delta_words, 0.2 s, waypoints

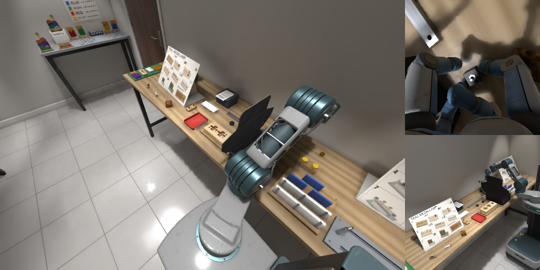R 433 671 578, -20 96 19, 75 28 -61, 0, tips 0 -37 157, 28 0 158, 0 -24 98, -28 0 158. Base. Camera 698, 0 74 67, 100 0 0

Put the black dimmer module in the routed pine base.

R down 2 tipaway 0t500500500i500500500m500500500r500500500
